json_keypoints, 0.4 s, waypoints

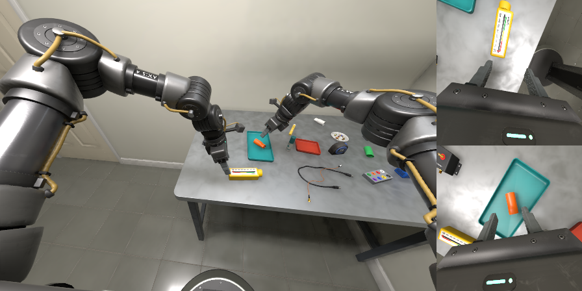R 733 -193 115, 29 27 -92, 68 -73 0, 52. L 500 1 135, 2 -31 -95, -100 -9 0, 69. Base. Camera 133 6 562, 74 6 -67, 8 -100 0
{"right": {"points": [698.4, -224.9, 225.6, 708.1, -166.5, 115.2, 757.3, -218.9, 115.3]}, "left": {"points": [497.4, 37.9, 249.6, 455.5, -2.7, 135.6, 544.7, 5.1, 135.2]}, "base": [0.0, 0.0, 0.000]}

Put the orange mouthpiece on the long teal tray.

{"right": {"points": [699.1, -224.7, 231.2, 708.0, -167.3, 120.2, 757.1, -219.7, 120.3]}, "left": {"points": [496.7, 36.8, 249.8, 455.9, -3.0, 135.1, 545.0, 5.6, 135.3]}, "base": [0.4, 0.0, 0.000]}
